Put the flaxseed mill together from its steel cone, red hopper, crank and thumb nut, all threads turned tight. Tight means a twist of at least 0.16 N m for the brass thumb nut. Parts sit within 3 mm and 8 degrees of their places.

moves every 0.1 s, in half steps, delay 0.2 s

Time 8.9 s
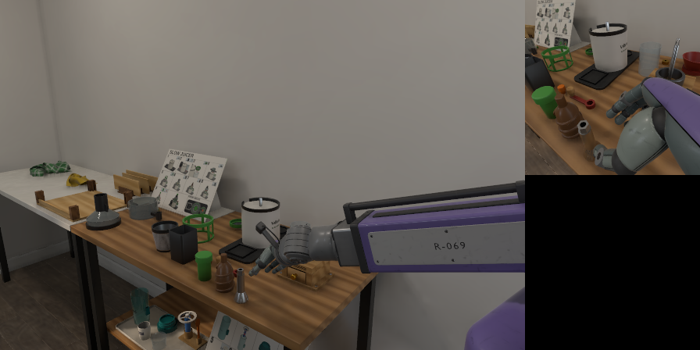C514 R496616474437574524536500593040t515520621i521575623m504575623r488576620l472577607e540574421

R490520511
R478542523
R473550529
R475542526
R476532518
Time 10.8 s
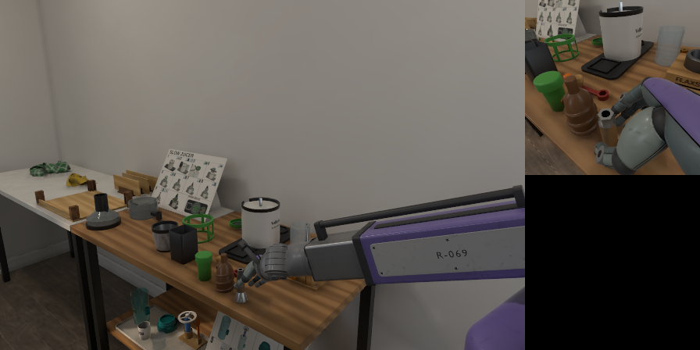C514 R485631482437574523535500594032t516524622i521571623m504571623r488569620l472571607e528587429

Rt500504500i500497500m500496500r500494500l501494500
Ri500497500m500496500r500494500
Rt500504500i500497500m500496500r500494500l500497500
Rt500504500i500497500m500496500r500494500
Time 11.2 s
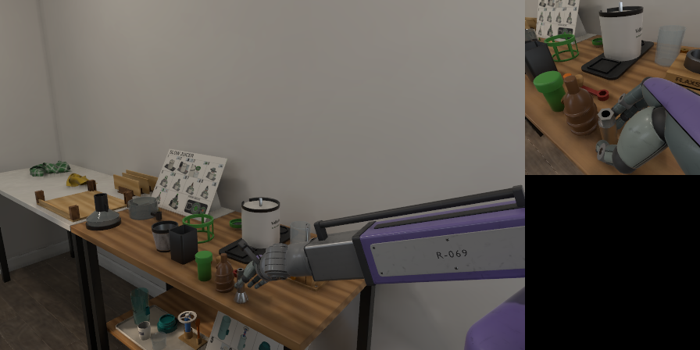C514 R485631482437574523535500594024t515527622i521568623m504566623r488561620l472563607e528587429

Rt500504500i500497500m500495500r500494500l500498500
Rt500499500i500496500m500501500r500495499l500498500
Rt500499500i500496500l500497500
Rt500502499i500501500m500498499r500504500l500499500
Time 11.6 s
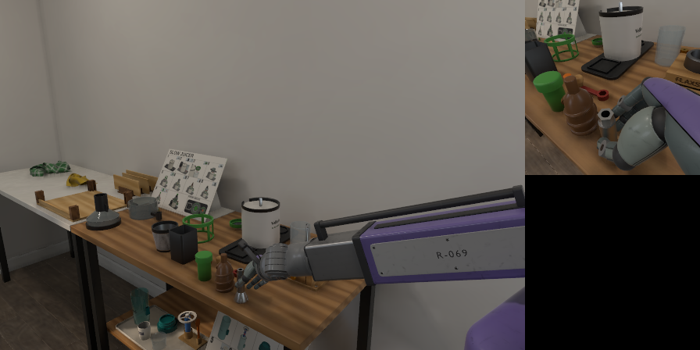C514 R485631482437574523535500594018t515530622i521564623m504563623r488554620l472561607e528587429

Rt501508498i500498499m500496499
Rt501512497i500495499m500495499
Rt501513497i499493499m500495499
hold
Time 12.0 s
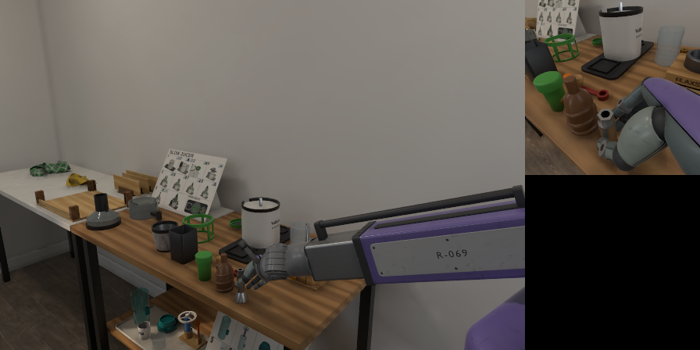C514 R485631482437574523535500594017t515531622i521563623m504563623r488556620l472559607e528587429

Rm500494498
R502498501
hold
hold
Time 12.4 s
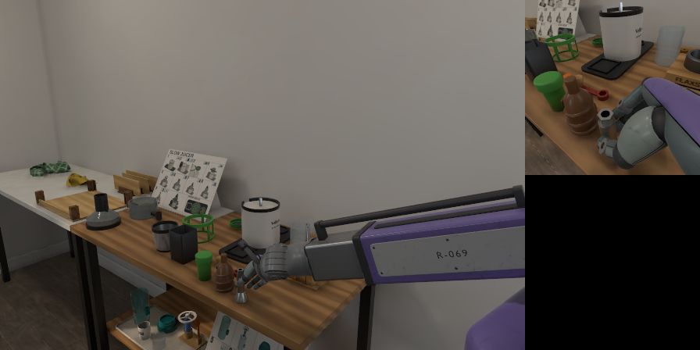C514 R485631482437574523535500594016t515531622i521563623m504562623r488557620l472559607e528587429

R502468501
R505434503500502500500
R519408511
R540404523500504500500
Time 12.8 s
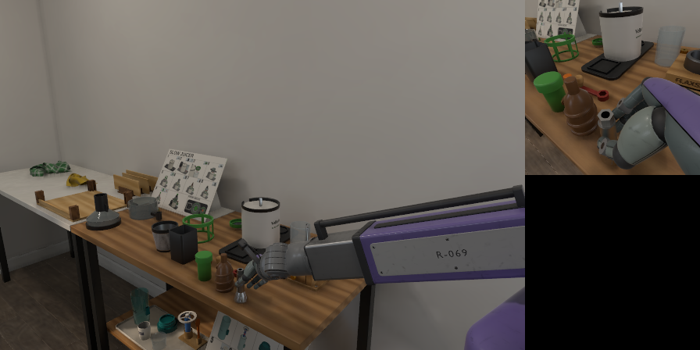C514 R485627482437574523535500594016t515531622i520562623m503562623r488557620l472559607e529582429

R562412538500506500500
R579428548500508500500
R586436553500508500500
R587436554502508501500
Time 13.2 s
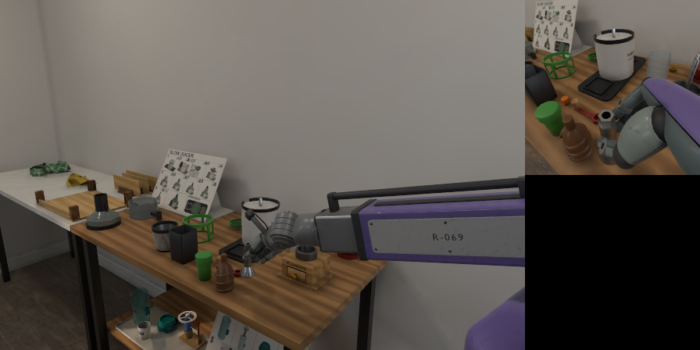C514 R494609488438575525538500593016t515531622i520562623m503562623r488557620l472559607e537567434

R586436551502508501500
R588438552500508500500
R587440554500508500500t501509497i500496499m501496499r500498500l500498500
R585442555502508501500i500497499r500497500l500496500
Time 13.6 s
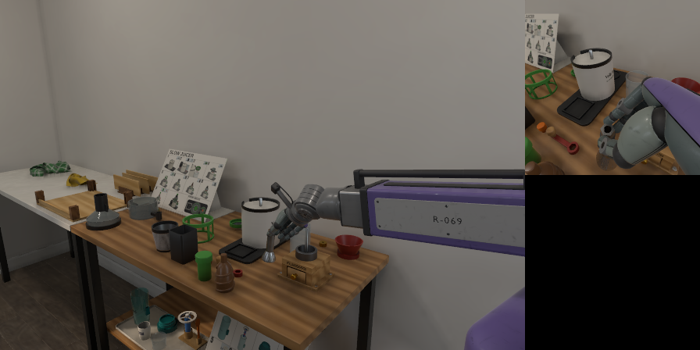C514 R512596499440574528543500590003t516540620i520558622m504558622r488557620l472559607e551556441

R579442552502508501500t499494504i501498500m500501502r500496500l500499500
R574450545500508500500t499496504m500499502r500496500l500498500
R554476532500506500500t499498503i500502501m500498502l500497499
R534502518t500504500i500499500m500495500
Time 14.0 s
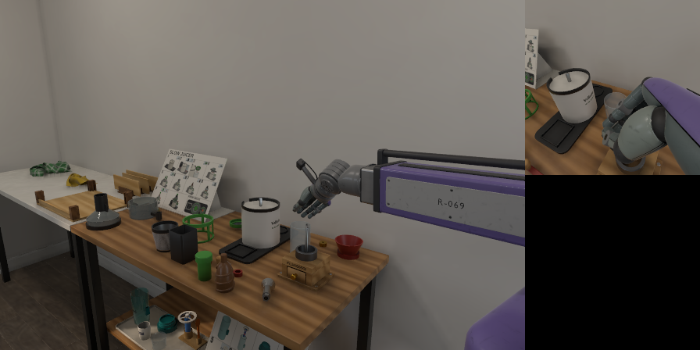C514 R528584510441574531547500588000t516541621i521555621m504556622r488553620l472557608e563547448

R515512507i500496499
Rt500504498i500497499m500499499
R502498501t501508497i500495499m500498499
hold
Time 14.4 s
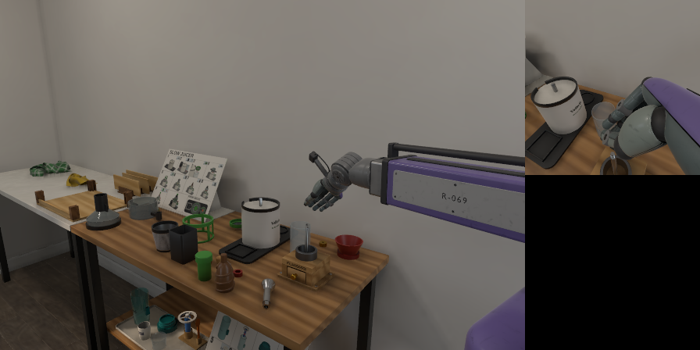C514 R535584513441574532549501587000t515542622i521554621m504552623r488551620l472554606e566548450

R503500499t500505498i500499499m500499499l500501501
R503500499t500492502i500508502m500507502r500498498l500500501
Rt500476504i502528503m500522504r502488489l505493497
Rt499457503i502540500m501541503r503482474l510482486
Rt500460501i502537497m502539500r503484468l509480472
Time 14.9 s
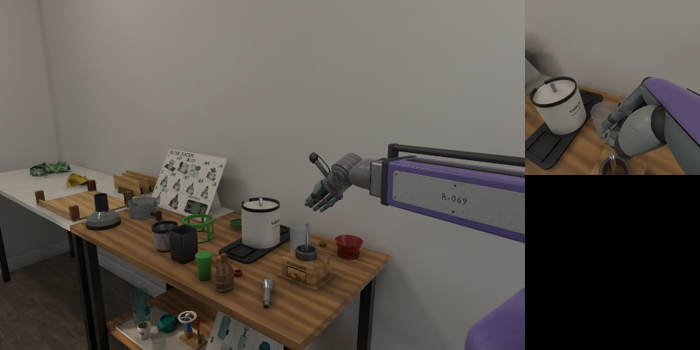C514 R535584513441574533549500587002t515540622i522559622m504556624r488550618l472554607e566548450

Rt500471498r501492473l506487471
Rt501485497i500511497m501514497
Rt500492498m501509498l502499491
Rt500495498r500501499l501500497
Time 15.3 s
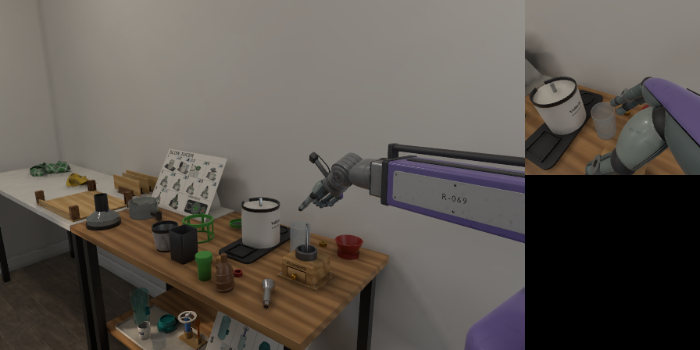C514 R535584513441574533549500587088t515496624i524600620m506598625r491530582l481532579e566548450

R499500497499494497500t500502499i500496501m500499499r500501497l501501496
R493506492500486491500t500507499i500492502m500494499
R488510488500478485500t500510500i500491503m500490500
R485514484500472480500t500510500m500490500l501500499
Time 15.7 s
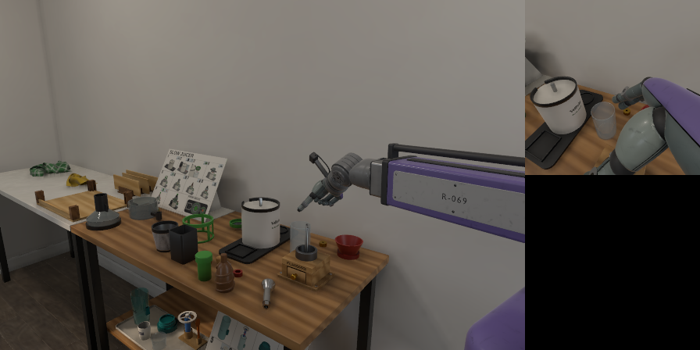C514 R534585513442575531547500589093t515492622i524600620m506603623r491531579l481532572e566548450

R483516483499470478500t500510500i500494501m500489500
R482516483498468477500t500511500i500492501m500489500
R480516482498466477500t500510500i500490501m500489500
R480516482499466478500t500508500i500490501m500489500
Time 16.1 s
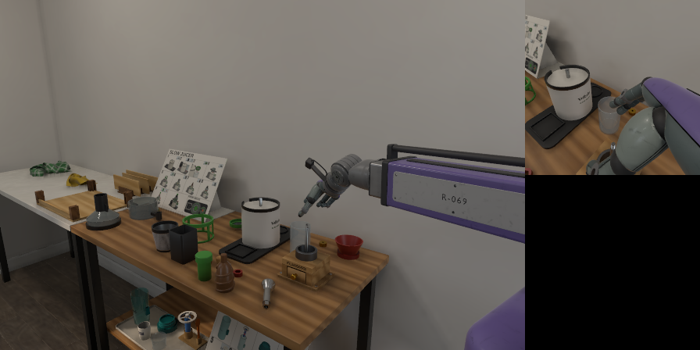C514 R531588509449583520528494596070t515505622i523591622m506590623r491532578l481532571e565549451

R482516483499468478500t500506500i500490500m500495500
R482516483499468478500t500505500i500492500m500495500
R480516482498466477500t500505500i500499500m500496500
R481516480498466477500t500499500i500499500
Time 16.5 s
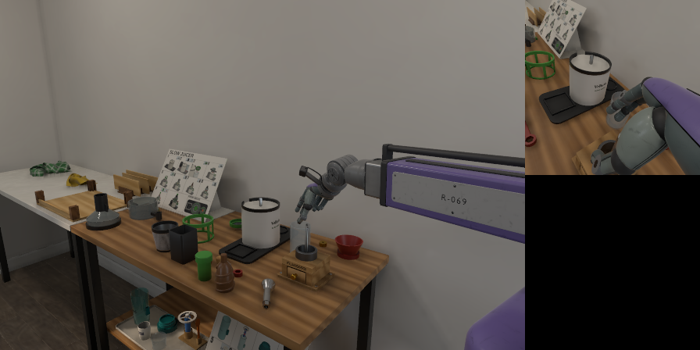C514 R527592505460591508503492600048t515515622i523578623m506579623r491532578l481532571e563549453

R479516479499466478500t499500500i500498500
R480516482499466478500t500502500i500498500
R480518482499468478500t500501500i500498500m500499500
R480518482499468478500t500503500m500501500
